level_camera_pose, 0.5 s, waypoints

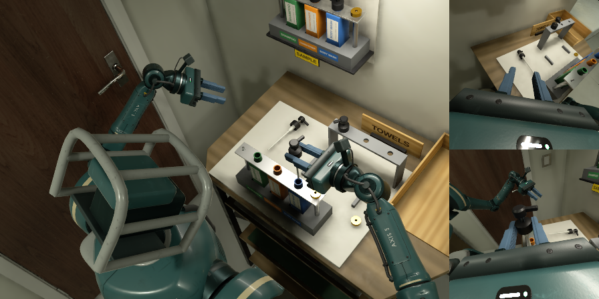R -9 883 608, -72 17 68, 69 1 73, 31. L -212 973 910, 82 58 2, 3 0 -100, 36. Base. Camera 1203, -16 80 58, 98 20 0
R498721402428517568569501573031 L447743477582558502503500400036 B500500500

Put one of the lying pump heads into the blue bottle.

R497741402428517568569501573021
